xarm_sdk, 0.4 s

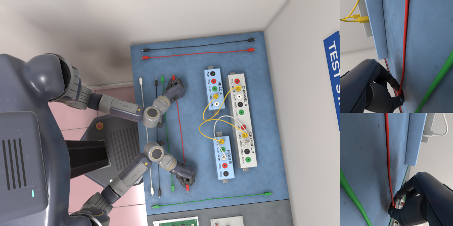R 379 -217 832, -7 -82 -57, 100 -9 1, 0, tips 15 37 124, 16 59 125, 6 44 66, -10 41 58, -21 40 52. L 429 234 832, 9 82 -57, -99 11 0, 0, tips 15 -35 124, 16 -57 125, 7 -44 64, -10 -41 57, -22 -40 52. Base. Camera 349 -27 2012, 2 11 -99, 97 -23 0
right.set_servo_cartesian([378.9, -217.4, 831.7, 179.4, 54.9, 84.2])
right.set_gripper_position(0)
right.move_thumb(15.0, 37.0, 124.1)
right.move_index(16.0, 59.0, 125.4)
right.move_middle(6.3, 44.2, 65.7)
right.move_ring(-9.8, 41.3, 57.7)
right.move_little(-21.2, 40.0, 52.5)
left.set_servo_cartesian([429.3, 233.7, 831.8, 179.9, 55.3, -96.2])
left.set_gripper_position(2)
left.move_thumb(14.5, -35.5, 124.0)
left.move_index(16.2, -57.5, 125.4)
left.move_middle(6.7, -43.9, 64.4)
left.move_ring(-9.7, -41.2, 57.5)
left.move_little(-21.5, -40.5, 52.4)
base.move(0.0, 0.0, 0.0)

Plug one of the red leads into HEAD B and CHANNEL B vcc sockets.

right.set_servo_cartesian([381.5, -216.4, 853.6, 180.0, 50.3, 86.6])
right.set_gripper_position(3)
right.move_thumb(17.0, 50.5, 119.1)
right.move_index(18.2, 45.0, 120.4)
right.move_middle(6.3, 44.7, 63.2)
right.move_ring(-10.2, 42.6, 55.9)
right.move_little(-21.2, 41.0, 51.5)
left.set_servo_cartesian([430.8, 230.0, 854.5, 181.2, 52.6, -97.1])
left.set_gripper_position(0)
left.move_thumb(16.5, -49.0, 119.5)
left.move_index(18.2, -44.5, 120.9)
left.move_middle(6.7, -44.9, 63.0)
left.move_ring(-10.6, -42.2, 56.6)
left.move_little(-21.5, -41.4, 50.7)
base.move(0.1, -0.1, 0.0)
